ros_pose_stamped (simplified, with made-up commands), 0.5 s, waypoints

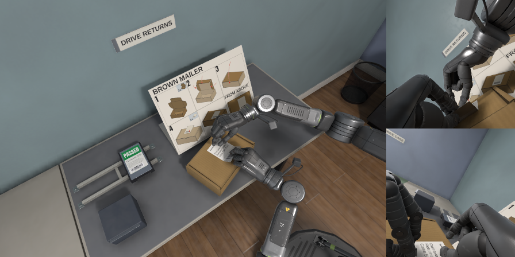R 682 -16 922, 16 61 -78, 45 65 61, 5, tips 15 32 125, 15 61 125, 6 43 74, -10 40 66, -22 39 60. L 607 -20 914, 82 -1 -57, -57 0 -82, 0, tips 15 -39 124, 24 -50 126, 7 -50 125, -10 -43 56, -22 -42 51. Base. Camera 435 330 1644, 41 -39 -82, -77 -64 -8
right_pose: {position: {x: 0.6818, y: -0.0162, z: 0.9218}, orientation: {x: -0.246, y: -0.909, z: -0.335, w: 0.005}}
right_gripper: {position: 0.0053}
right_thumb: {thumb_x: 0.0151, thumb_y: 0.0319, thumb_z: 0.1247}
right_index: {index_x: 0.0155, index_y: 0.0610, index_z: 0.1254}
right_middle: {middle_x: 0.0062, middle_y: 0.0434, middle_z: 0.0742}
right_ring: {ring_x: -0.0097, ring_y: 0.0400, ring_z: 0.0660}
right_little: {little_x: -0.0217, little_y: 0.0392, little_z: 0.0596}
left_pose: {position: {x: 0.6069, y: -0.0202, z: 0.9139}, orientation: {x: -0.626, y: 0.627, z: -0.329, w: 0.325}}
left_gripper: {position: 0.0000}
left_thumb: {thumb_x: 0.0151, thumb_y: -0.0391, thumb_z: 0.1242}
left_index: {index_x: 0.0237, index_y: -0.0496, index_z: 0.1255}
left_middle: {middle_x: 0.0066, middle_y: -0.0498, middle_z: 0.1251}
left_ring: {ring_x: -0.0100, ring_y: -0.0429, ring_z: 0.0555}
left_little: {little_x: -0.0220, little_y: -0.0422, little_z: 0.0507}
base: {forward: 0.0000, left: 0.0000, turn_left: 0.000}

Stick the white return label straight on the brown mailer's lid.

right_pose: {position: {x: 0.6818, y: -0.0178, z: 0.9159}, orientation: {x: -0.246, y: -0.909, z: -0.336, w: 0.003}}
right_gripper: {position: 0.0058}
right_thumb: {thumb_x: 0.0153, thumb_y: 0.0319, thumb_z: 0.1247}
right_index: {index_x: 0.0157, index_y: 0.0616, index_z: 0.1256}
right_middle: {middle_x: 0.0065, middle_y: 0.0433, middle_z: 0.0740}
right_ring: {ring_x: -0.0095, ring_y: 0.0408, ring_z: 0.0660}
right_little: {little_x: -0.0212, little_y: 0.0392, little_z: 0.0604}
left_pose: {position: {x: 0.6081, y: -0.0207, z: 0.9130}, orientation: {x: -0.627, y: 0.628, z: -0.327, w: 0.325}}
left_gripper: {position: 0.0001}
left_thumb: {thumb_x: 0.0177, thumb_y: -0.0532, thumb_z: 0.1192}
left_index: {index_x: 0.0221, index_y: -0.0425, index_z: 0.1231}
left_middle: {middle_x: 0.0058, middle_y: -0.0440, middle_z: 0.1219}
left_ring: {ring_x: -0.0101, ring_y: -0.0431, ring_z: 0.0552}
left_little: {little_x: -0.0217, little_y: -0.0422, little_z: 0.0507}
base: {forward: 0.0002, left: -0.0001, turn_left: 0.000}
